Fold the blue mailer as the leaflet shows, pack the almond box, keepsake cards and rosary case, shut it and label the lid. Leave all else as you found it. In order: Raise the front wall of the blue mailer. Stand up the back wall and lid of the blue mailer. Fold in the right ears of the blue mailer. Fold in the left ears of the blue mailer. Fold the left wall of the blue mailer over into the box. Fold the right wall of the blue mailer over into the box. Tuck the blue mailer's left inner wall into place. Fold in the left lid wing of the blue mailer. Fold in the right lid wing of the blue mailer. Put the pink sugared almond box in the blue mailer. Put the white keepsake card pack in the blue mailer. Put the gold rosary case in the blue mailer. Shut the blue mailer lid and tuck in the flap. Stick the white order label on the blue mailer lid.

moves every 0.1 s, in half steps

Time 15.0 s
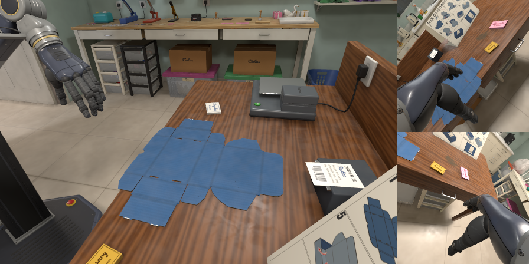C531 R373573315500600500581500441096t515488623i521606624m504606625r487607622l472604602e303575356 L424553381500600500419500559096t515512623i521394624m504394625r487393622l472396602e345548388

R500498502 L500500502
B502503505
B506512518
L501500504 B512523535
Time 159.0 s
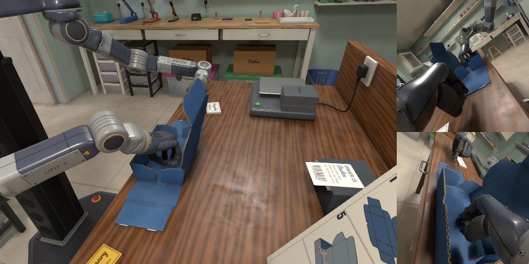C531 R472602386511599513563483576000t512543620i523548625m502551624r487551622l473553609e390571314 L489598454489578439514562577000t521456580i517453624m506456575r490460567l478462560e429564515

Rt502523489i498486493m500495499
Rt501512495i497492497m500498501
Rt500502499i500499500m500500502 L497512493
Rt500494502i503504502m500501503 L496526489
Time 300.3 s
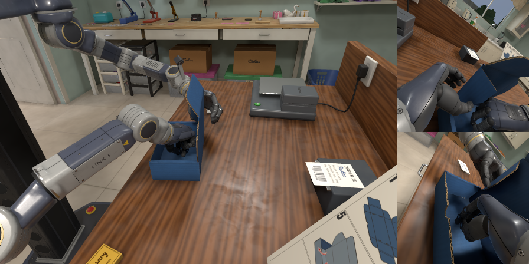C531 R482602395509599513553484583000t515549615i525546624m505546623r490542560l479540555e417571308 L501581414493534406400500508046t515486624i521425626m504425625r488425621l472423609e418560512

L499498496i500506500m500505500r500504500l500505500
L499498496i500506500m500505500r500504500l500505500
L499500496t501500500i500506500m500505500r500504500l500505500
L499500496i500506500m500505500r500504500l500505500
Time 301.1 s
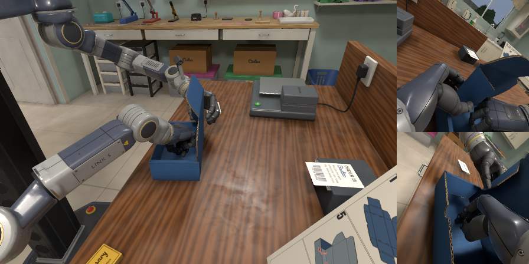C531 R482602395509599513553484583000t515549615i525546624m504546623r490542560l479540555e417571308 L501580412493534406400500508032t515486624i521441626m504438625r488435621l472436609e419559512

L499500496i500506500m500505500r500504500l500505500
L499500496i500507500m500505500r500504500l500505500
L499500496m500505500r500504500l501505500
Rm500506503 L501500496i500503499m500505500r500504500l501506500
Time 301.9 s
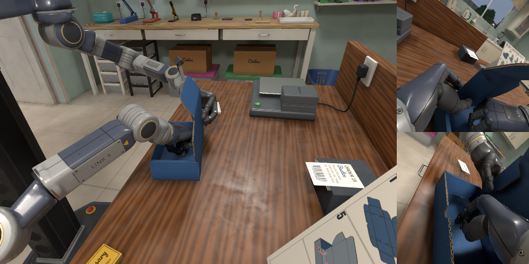C531 R482602395509599513553484583000t515549615i525546624m504546623r490542560l479540555e417571307 L501580411493534406400500508008t515474623i521455624m504449624r488451622l472450610e420559512

Lt502476492
L500498502t502475492i497516492m501507499r501504498
Lt502475492i497518491m501507499r501505497
Lt502474491m501507498
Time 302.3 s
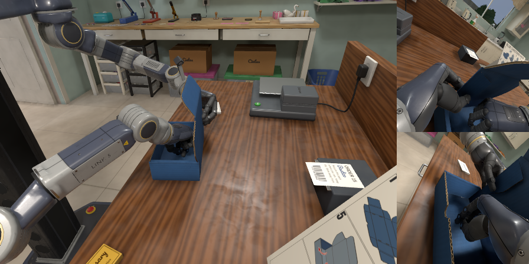C531 R482602395509599513553484583000t515549615i525546624m504546623r490542560l479540555e417571307 L501580411493534406400500508002t515471623i521455624m505453623r488453621l472451609e420559512

Lt502473490m500507497
hold
hold
hold
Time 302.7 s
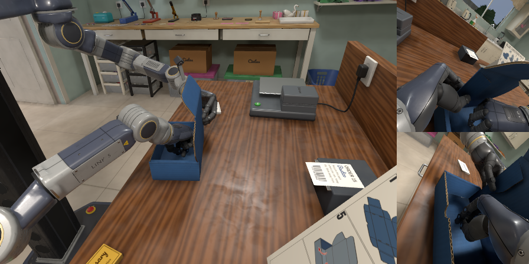C531 R482602395509599513553484583000t515549615i525546624m504546623r490542560l479540555e417571307 L501580411493534406400500508002t515471623i521455624m503454624r488453621l472451609e420559512

hold
Li498516492m502508496r501503499
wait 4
Li498514493m502509495
hold
hold
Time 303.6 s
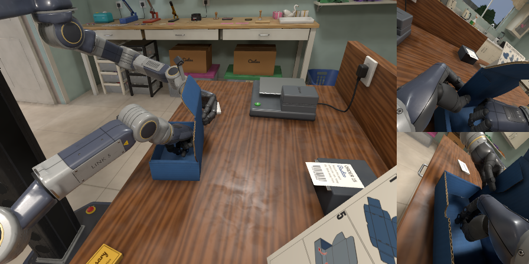C531 R482602395509599513553484583000t515549615i525546624m504546623r490542560l479540555e417571307 L501580411493534406400500508002t515471623i521455624m506454624r488453621l472451609e420559512

hold
Lm499510494
hold
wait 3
Li498513493m501511492
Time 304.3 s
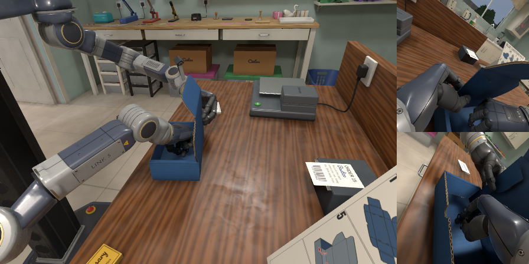C531 R482602395509599513553484583000t515549615i525546624m504546623r490542560l479540555e417571307 L501580411493534406400500508002t515471623i521455624m505454624r488453621l472451609e420559512

hold
hold
Li498512494
hold
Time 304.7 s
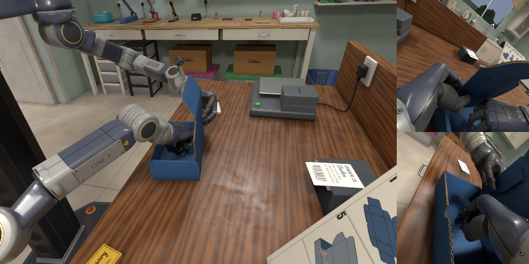C531 R482602395509599513553484583000t515549615i525546624m504546623r490542560l479540555e417571307 L501580411493534406400500508002t515471623i521454624m504454623r488453621l472451609e420559512

hold
hold
Li499514493m502512492r500503498
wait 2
Lt500486496i499507497m501507496r500502499
Lt499500500i499500500m499500500r501500500
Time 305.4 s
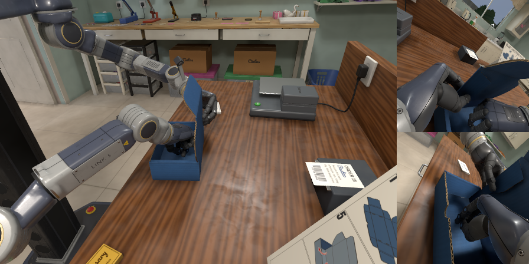C531 R482602395509599513553484583000t515549615i525546624m504546623r490542560l479540555e417571307 L501580411493534406400500508002t515471623i521454624m505454623r487453621l472451609e420559512

Lt500501500i500499500m499499500r500498500l500498500
Lt500502500i500497500m499498500r500497500l500497500
Lt500503500i500496500m500497500r500496500l500496500
Lt500506500i500487500m500490501r501493500l499487501
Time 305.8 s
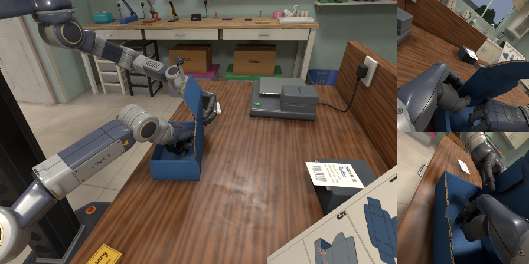C531 R482602395509599513553484583000t515549615i525546624m504546623r490542560l479540555e417571307 L501580411493534406400500508009t515474624i521450624m504451624r488450621l472448609e420559512

Lt500514500i500480501m500479500r500477501l500478500
Lt501523500i500473501m500472501r500474501l500472500
Lt501522499m500480501l501481499
Lt501515499i500489500m500488501r500490500l501490499
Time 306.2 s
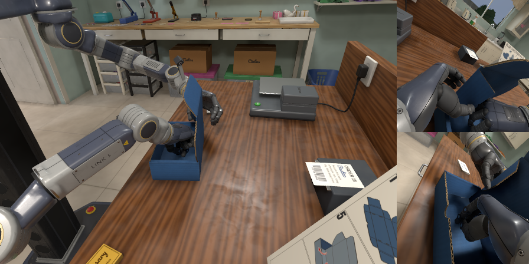C531 R482602395509599513553484583000t515549615i525546624m504546623r490542560l479540555e417571308 L501580411493534406400500508060t515497624i521423626m504423625r488424622l472420610e420559512

Lt503507499r500495499
Lt500498500
Lt501495501r500498500l500499500
Lt501493501
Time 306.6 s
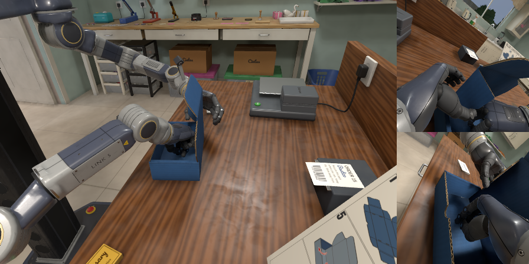C531 R482602395509599513553484583000t515549615i525546624m504546623r490542560l479540555e417571307 L501580411493534406400500508068t516501623i521419626m504419626r488419621l473417609e420559512

Rm500505502 Lt500493501
Lt499493500
Lt499494500
Lt499494500
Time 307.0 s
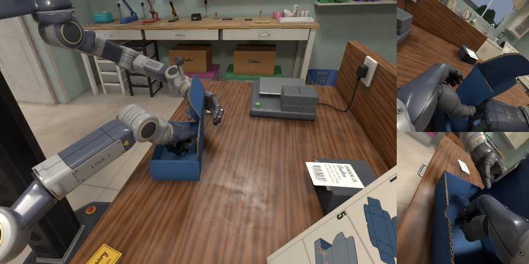C531 R482602395509599513553484583000t515549615i525546624m504547623r490542560l479540555e417571308 L501580411493534406400500508062t516496624i521419626m504419626r488418622l473416609e420559512

Lt498495500
hold
hold
hold
hold
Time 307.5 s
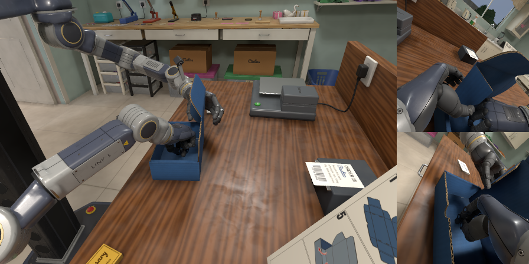C531 R482602395509599513553484583000t515549615i525546624m504547623r490542560l479540555e417571308 L501580411493534406400500508060t515494624i521419626m504419626r488418622l473416609e420559512

Lt500496501
hold
hold
L499500506t500497500
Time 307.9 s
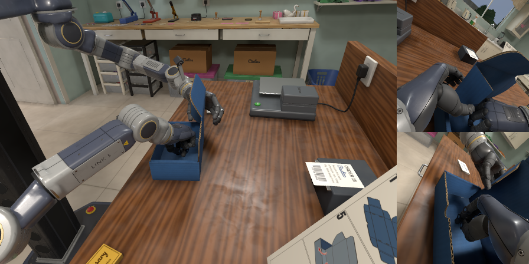C531 R482602395509599513553484583000t515549615i525546624m504547623r490542560l479540555e417571308 L501580411493534406400500508059t515493625i521419626m504419626r488418622l473416609e420559512

L498500514
L497498526t500498500
L498498536e478500510
L495498550t500498500
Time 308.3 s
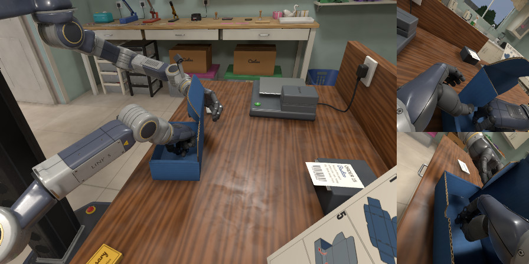C531 R482602395509599513553484583000t515549615i525546624m504547623r490542560l479540555e417571308 L501580418493534406400500507058t515491625i521419626m504419626r488418622l473416609e416560513

L489498561t501500500
L485494572t500499500
L479490582t500498500
L476482587t500496500e448492517
